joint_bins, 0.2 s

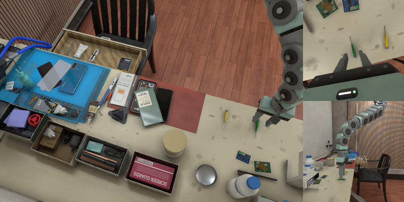R joints 8 17 17 1 24 -21 45, 523 -344 103, 0 0 -100, -100 6 0, 42. Torso joints 489. Camera 206 -810 966, -14 43 -89, 95 31 0

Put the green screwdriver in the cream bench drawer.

128 128 128 128 128 128 128 98 128
